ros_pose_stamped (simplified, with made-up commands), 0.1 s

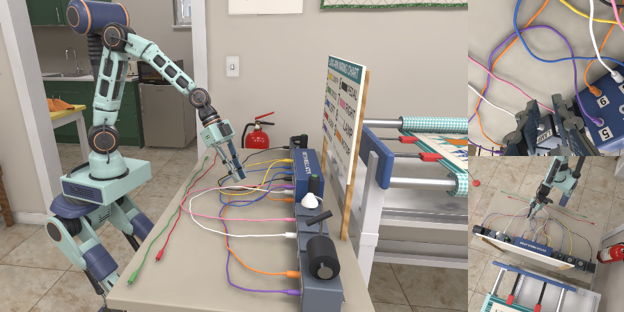R 562 33 133, 55 -14 -82, 30 95 3, 21. Base. Camera 918 -838 548, -37 86 -35, 92 39 0
pose: {position: {x: 0.5621, y: 0.0335, z: 0.1329}, orientation: {x: 0.148, y: 0.943, z: -0.028, w: 0.296}}
gripper: {position: 0.0211}
base: {forward: 0.0000, left: 0.0000, turn_left: 0.000}

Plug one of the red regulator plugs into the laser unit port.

pose: {position: {x: 0.5405, y: -0.0268, z: 0.1229}, orientation: {x: 0.241, y: 0.926, z: -0.061, w: 0.282}}
base: {forward: 0.0002, left: 0.0001, turn_left: 0.000}
